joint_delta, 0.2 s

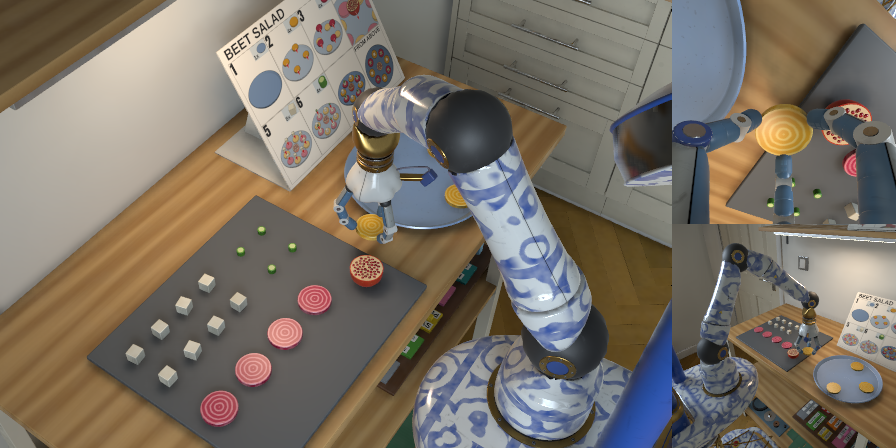R joints -14 26 -41 113 22 50 -131, 448 -137 72, -1 1 -100, -4 100 1, 50, tips 0 -32 146, 28 17 146, -29 17 146. Torso joints 519. Base. Camera -30 672 1127, 38 -55 -75, -82 -57 0

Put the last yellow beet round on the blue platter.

R572545496442530522430485t500508498i491494497m509494497 B500500500
